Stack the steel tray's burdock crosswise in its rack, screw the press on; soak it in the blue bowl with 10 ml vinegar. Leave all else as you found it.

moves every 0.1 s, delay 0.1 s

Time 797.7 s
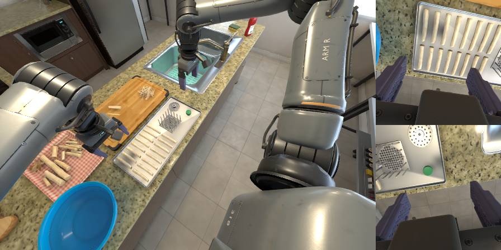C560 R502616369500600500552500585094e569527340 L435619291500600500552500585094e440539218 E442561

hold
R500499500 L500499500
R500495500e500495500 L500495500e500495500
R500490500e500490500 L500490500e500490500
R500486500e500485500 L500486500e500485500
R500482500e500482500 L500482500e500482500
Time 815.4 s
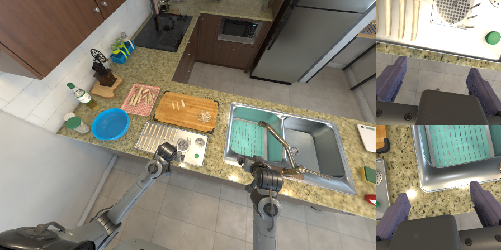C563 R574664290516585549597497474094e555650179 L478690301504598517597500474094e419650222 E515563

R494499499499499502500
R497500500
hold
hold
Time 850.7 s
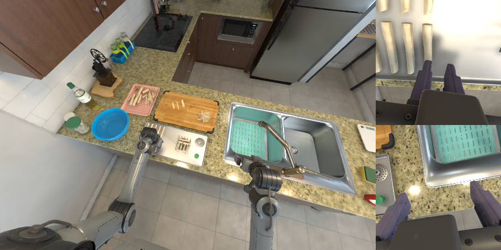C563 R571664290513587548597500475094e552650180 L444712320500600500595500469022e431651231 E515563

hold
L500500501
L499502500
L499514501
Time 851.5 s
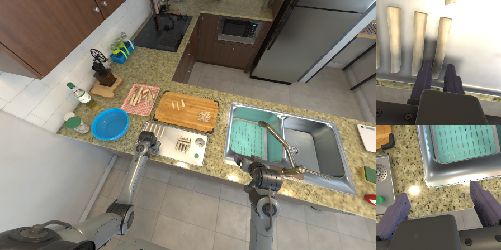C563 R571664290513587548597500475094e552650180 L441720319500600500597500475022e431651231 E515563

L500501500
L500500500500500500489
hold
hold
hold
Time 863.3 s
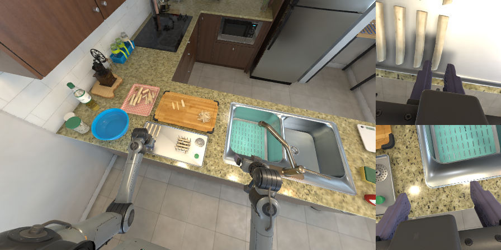C563 R571664290513587548597500475094e552650180 L434715321500600499597500475022e431651231 E515563

L499512500
hold
hold
L501500501501500500489
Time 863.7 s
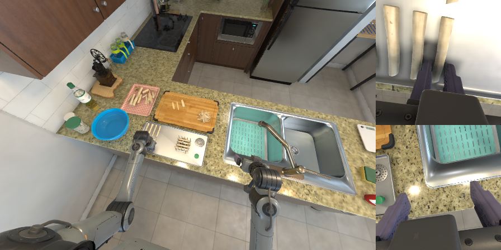C563 R571664290513587548597500475094e552650180 L433722321500600499597500475022e431651232 E515563

hold
L500500500
hold
hold
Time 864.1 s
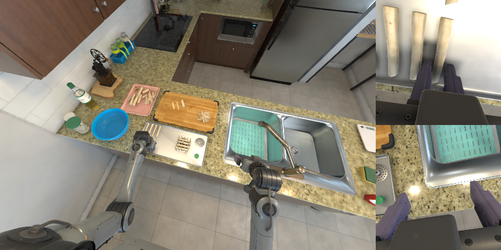C563 R571664290513587548597500475094e552650180 L434722321500600500597500475022e431651232 E515563

hold
hold
hold
L511482500
L524465501
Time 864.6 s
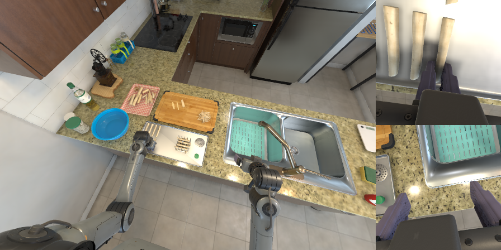C563 R571664290513587548597500475094e552650180 L433722321500600500597500475013e431651232 E515563

L537467501
L545476501
L549480501
L550482501499501500500
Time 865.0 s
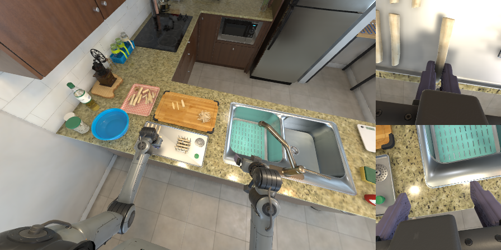C563 R571664290513587548597500474094e552650180 L448709321500600500597500475013e432651232 E515563

L551487501
L553492502
L553497501
L549501501
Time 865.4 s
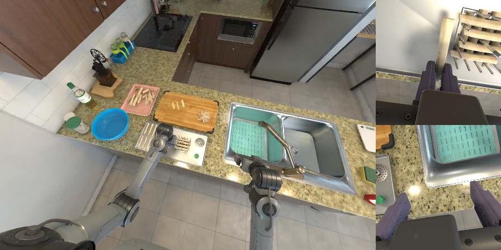C563 R571664290513587548597500474094e552650180 L471703322500600500597500474013e436649239 E515563

L530502501
L510500500
hold
hold
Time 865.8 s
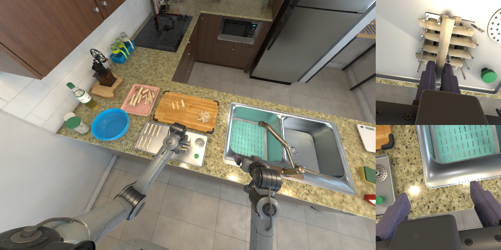C563 R571664290513587548597500475094e552650180 L485703323500600500597500474013e441648244 E515563

L500503500
L500506500501499500500
L500512500
L500517500
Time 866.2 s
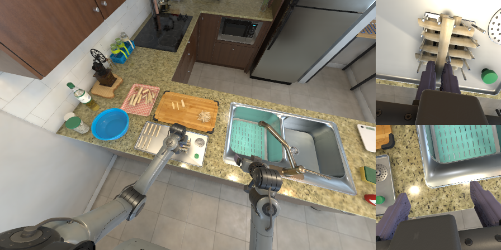C563 R571664290513587548597500475094e552650180 L485704322500600500597500474013e441648244 E515563

L500519500
L499518501500500500505
L499511500
L500504500
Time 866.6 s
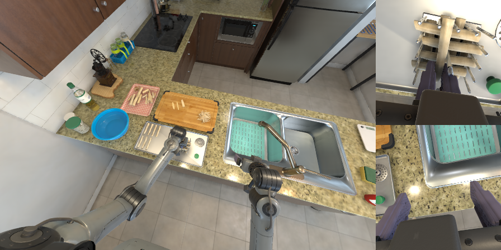C563 R571664290513587548597500474094e552650180 L485712322500600500597500475013e441648244 E515563

hold
hold
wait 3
L499500500
hold
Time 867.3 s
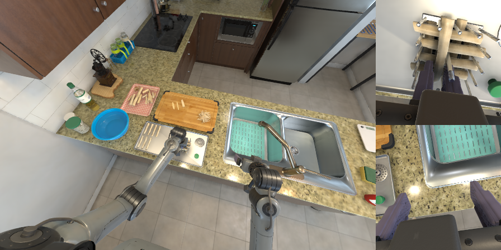C563 R571664290513587548597500475094e552650180 L485713322500600500597500475018e442648244 E515563

hold
hold
L499475501
L495454502
